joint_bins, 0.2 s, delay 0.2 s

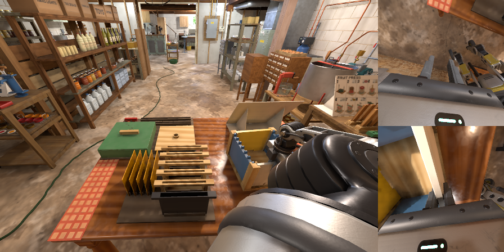R joints 105 131 -124 99 -104 70 -77, 110 -595 139, 0 0 -100, -78 63 0, 14. L joints 96 50 -92 112 -85 91 23, 410 190 329, 0 0 -100, -63 -77 0, 34. Torso joints 468. Base. Head -46 36. Camera 101 -63 646, 57 -58 -58, -72 -70 0

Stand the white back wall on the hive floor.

128 128 128 128 128 128 128 78 128 128 128 128 128 128 128 78 128 128 128 128 128 128
